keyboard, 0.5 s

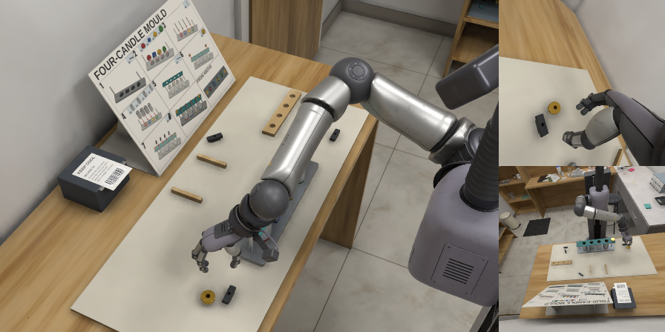R -59 973 664, 1 100 0, -100 1 -5, 42, tips 13 12 105, 20 67 106, 5 66 105, -8 34 55. Base. Camera 1063, 0 72 69, 100 0 0

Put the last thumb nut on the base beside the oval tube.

> a17 f32 s23 q23
